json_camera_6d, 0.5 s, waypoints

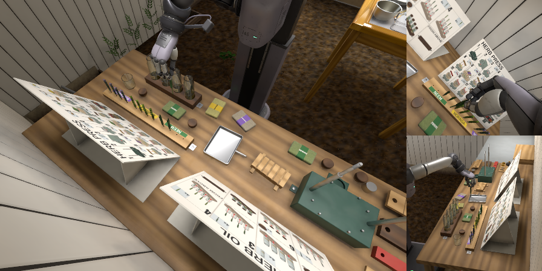R -99 -180 578, 0 49 87, -58 71 -40, 2, tips 13 32 105, 19 47 105, 5 46 106, -8 35 50. Base. Camera 652, 0 -49 -87
{"arm": {"position": [-0.099, -0.180, 0.578], "rotation": [0.818, 0.502, -0.282, -0.575, 0.711, -0.405], "gripper": 0.002, "thumb": [0.013, 0.032, 0.105], "index": [0.019, 0.047, 0.105], "middle": [0.005, 0.046, 0.106], "ring": [-0.008, 0.035, 0.050]}, "base": [0.000, 0.000, 0.000]}

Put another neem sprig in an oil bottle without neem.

{"arm": {"position": [-0.103, -0.287, 0.649], "rotation": [0.818, 0.503, -0.281, -0.576, 0.714, -0.398], "gripper": 0.000, "thumb": [0.013, 0.038, 0.103], "index": [0.019, 0.043, 0.105], "middle": [0.005, 0.043, 0.104], "ring": [-0.008, 0.035, 0.050]}, "base": [0.000, 0.000, 0.000]}
